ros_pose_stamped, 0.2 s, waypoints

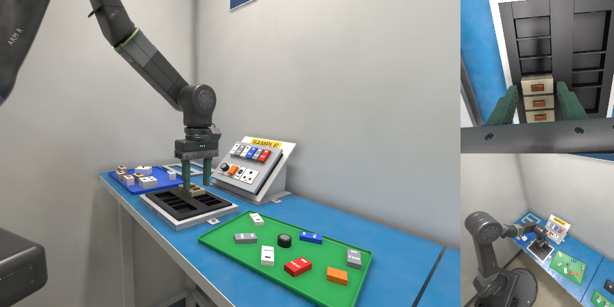R 476 -255 53, 0 1 -100, -90 43 0, 52. Camera -59 -587 248, 90 40 -17, 41 -91 4
pose: {position: {x: 0.4756, y: -0.2551, z: 0.0528}, orientation: {x: -0.535, y: 0.845, z: 0.002, w: 0.002}}
gripper: {position: 0.0520}

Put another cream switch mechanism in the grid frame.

pose: {position: {x: 0.4783, y: -0.2251, z: 0.0709}, orientation: {x: -0.583, y: 0.813, z: 0.003, w: 0.002}}
